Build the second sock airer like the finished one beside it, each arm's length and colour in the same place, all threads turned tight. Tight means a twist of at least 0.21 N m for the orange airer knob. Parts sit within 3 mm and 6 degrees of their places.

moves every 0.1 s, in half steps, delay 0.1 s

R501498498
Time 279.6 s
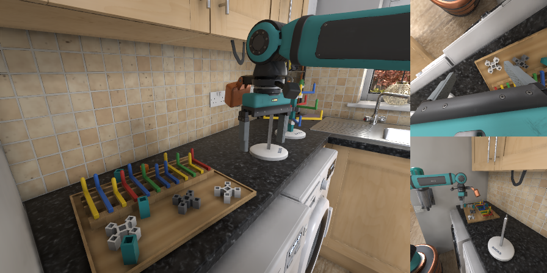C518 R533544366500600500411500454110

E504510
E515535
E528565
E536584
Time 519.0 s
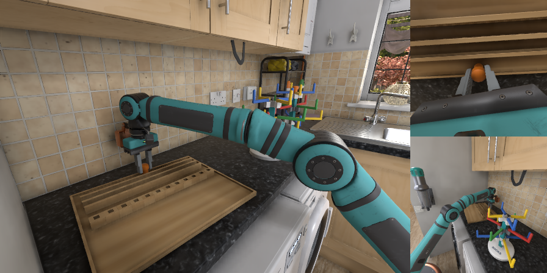C518 R440583409500600500436500423028

R557408510504502505500
R592404517506506508500
R623406523509508511500
R644410528512510514500
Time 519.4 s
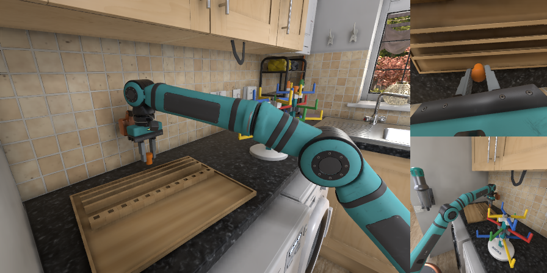C518 R447571411499600501435500424028

R654418531512510514500
R658422530512510513500
R660424530512510510500
R662426529512510510500
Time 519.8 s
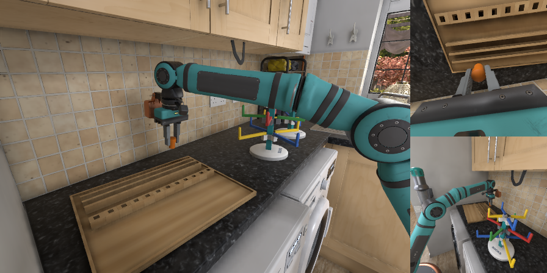C518 R469558415492599507431500427028

R662426530513510510500
R663428530510510510500
R663428534510510510500
R663428534509510508500
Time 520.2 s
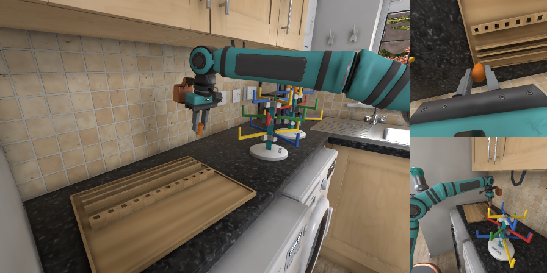C518 R493547420486598514428500431028

R663428536509510505500
R662428539507510504500
R660428542504510501500
R660428547501510498500
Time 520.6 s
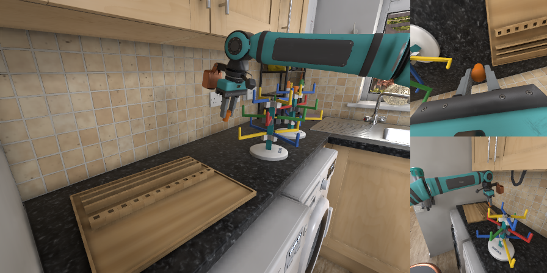C518 R518536426483597519424500435028

R658428554497510497500
R654430564494510495500
R648438577489510491500
R641446589485510486500
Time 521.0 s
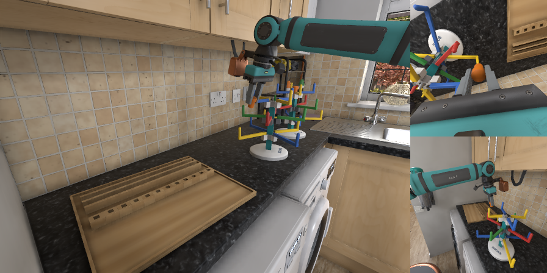C518 R542526434485597519421499439028

R622460597480508483500
R600472600479506482500
R573486594477504484500
R550496582480504486500
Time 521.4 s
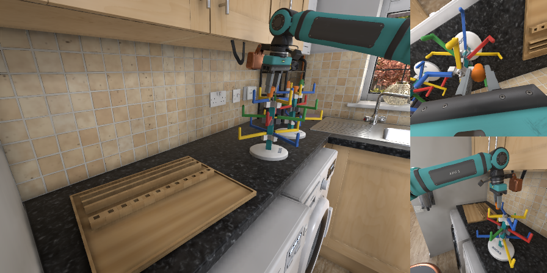C518 R562519448492599511418500443028

R532502559484502489500
R519504540
R511502519494500494500
hold
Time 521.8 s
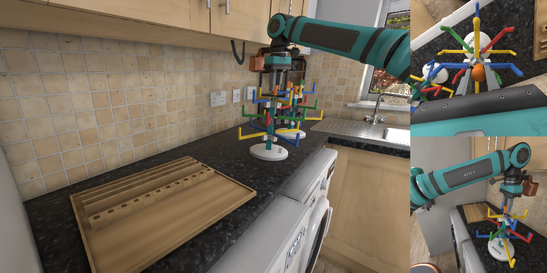C518 R569519459499600501417500444028

hold
R500498500
hold
hold
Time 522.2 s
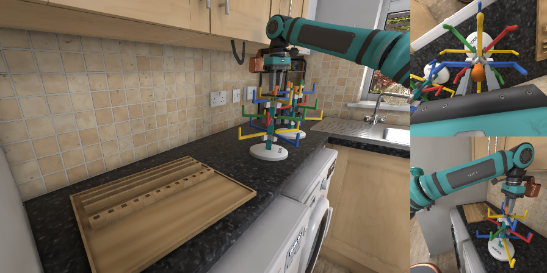C518 R569519460500600500417500444028

hold
hold
R499498497
hold
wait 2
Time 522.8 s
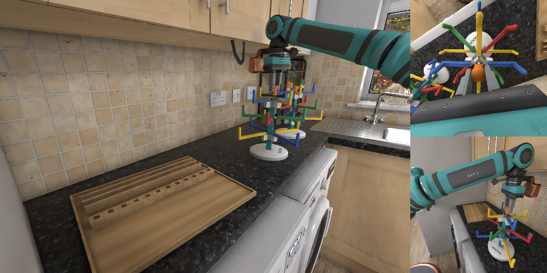C518 R569519460500600500417500444028

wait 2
R502510497
R502522497501500503500
R502530497
R502528497
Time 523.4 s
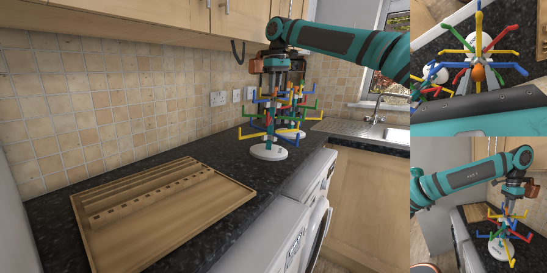C518 R569521460500600500417500444028

R501520498
hold
hold
hold
